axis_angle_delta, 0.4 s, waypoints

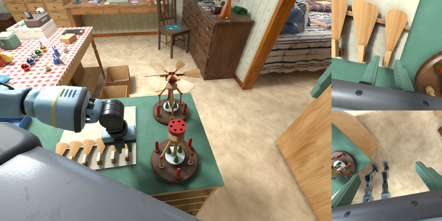R 490 -234 408, 0 0 -100, 0 -100 0, 110. L 360 304 62, -1 0 -100, 50 -87 0, 30. Base. Camera 124 30 615, 65 26 -71, 38 -93 0

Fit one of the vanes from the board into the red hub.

right position: 0.0 0.0 0.0
left position: 0.2 -0.1 -2.4; rotation: -0.01 0.00 1.00 0.5
base: 0.0 0.0 0.0
